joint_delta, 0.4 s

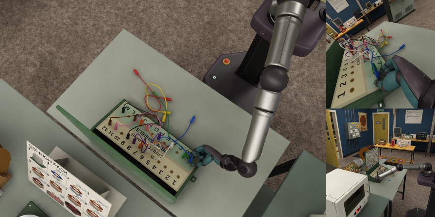R joints -19 93 7 27 114 -82 19, 756 38 891, 72 -47 -51, -63 -76 -18, 11, tips 15 27 125, 15 63 125, 6 43 74, -10 40 66, -21 40 59. Torso joints 788. Base. Camera 992 70 2192, -25 -20 -95, -60 80 -1

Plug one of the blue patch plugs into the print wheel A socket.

R509417502626494531553497t500503499i500500500m500500499r500500500l500500499 B500500500
